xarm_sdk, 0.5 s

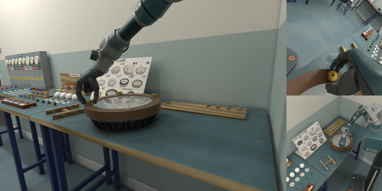R 333 -128 101, -1 0 -100, -1 100 0, 32, tips 15 23 124, 23 70 125, 6 70 125, -10 40 66, -21 40 59. Base. Camera -259 -481 249, 96 21 -21, 21 -98 -5
arm.set_servo_cartesian([333.1, -127.6, 101.4, -179.9, -0.6, -179.5])
arm.set_gripper_position(282)
arm.move_thumb(14.9, 23.2, 124.5)
arm.move_index(23.5, 69.9, 125.2)
arm.move_middle(6.0, 70.3, 124.8)
arm.move_ring(-10.0, 40.4, 65.7)
arm.move_little(-21.3, 39.9, 58.7)
base.move(0.0, 0.0, 0.0)

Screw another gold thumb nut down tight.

arm.set_servo_cartesian([333.6, -124.9, 101.7, -180.2, 0.0, -120.4])
arm.set_gripper_position(287)
arm.move_thumb(15.0, 22.8, 124.5)
arm.move_index(23.5, 69.8, 125.2)
arm.move_middle(6.0, 70.4, 124.8)
arm.move_ring(-10.0, 40.1, 65.5)
arm.move_little(-21.4, 38.9, 59.5)
base.move(0.2, 0.0, 0.0)
